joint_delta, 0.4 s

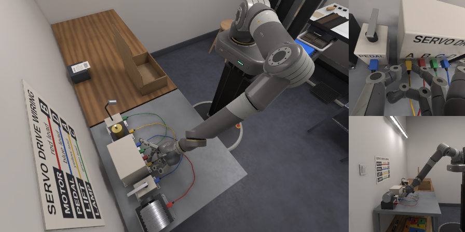R joints -54 78 -37 93 65 -10 89, 733 151 853, 67 -28 -69, -22 -96 17, 11, tips 0 -12 174, 30 125 157, 0 22 178, -30 -25 119. Torso joints 913. Camera 800 399 1669, -33 -42 -84, -80 61 1

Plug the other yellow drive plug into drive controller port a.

R501501500499500499500516t500488498i500502497m500505500r500500500
